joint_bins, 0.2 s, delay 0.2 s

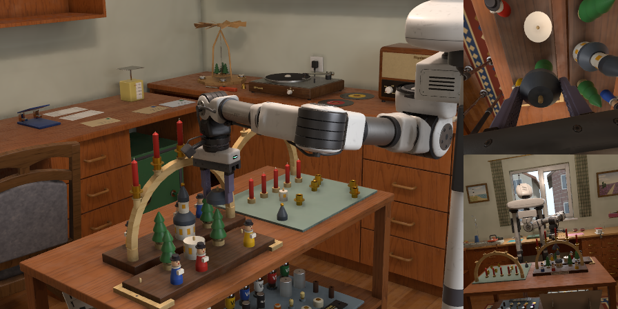R joints -77 102 90 107 78 87 66, 682 190 155, 0 0 -100, 100 -9 0, 56. Torso joints 634. Base. Camera -143 1484 706, 50 -82 -28, -86 -51 -3

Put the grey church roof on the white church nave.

129 121 135 114 133 125 142 107 128 128 128 128
